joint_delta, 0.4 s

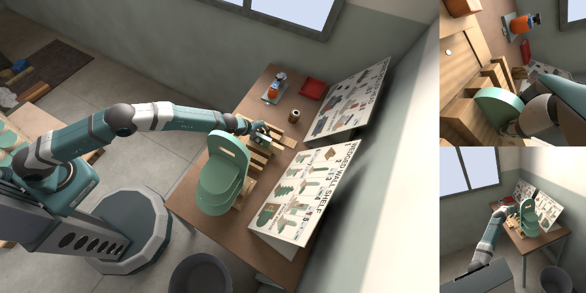R joints 43 65 55 9 -47, 644 -567 69, -3 -58 -82, 99 -13 6, 13, tips 14 33 127, 21 59 128, 4 62 128. Torso joints 548. Base. Camera 122 -677 900, 41 27 -87, 52 -85 -2

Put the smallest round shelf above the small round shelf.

R490417552536477487t502528491i499486496m501486494 B500500500
